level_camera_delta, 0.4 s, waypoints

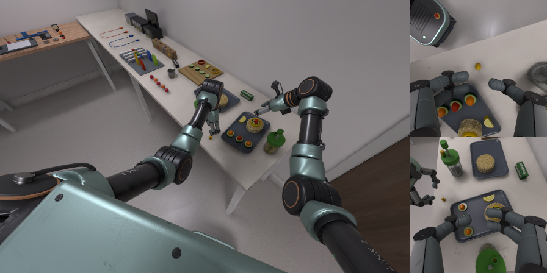R 243 489 514, -39 79 48, 81 4 59, 22, tips 0 -20 129, 12 19 130, -12 19 130. L 28 605 502, 0 100 0, -35 0 94, 31, tips 0 25 129, 12 -23 130, -12 -23 130. Base. Head 20 53. Camera 684, 0 80 60, 100 0 0

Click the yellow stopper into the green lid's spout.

R500500499501499501499t500499500i500500500m500500500 L500521500500500500499t500500499i500501499m500500500 B500500500 E500500
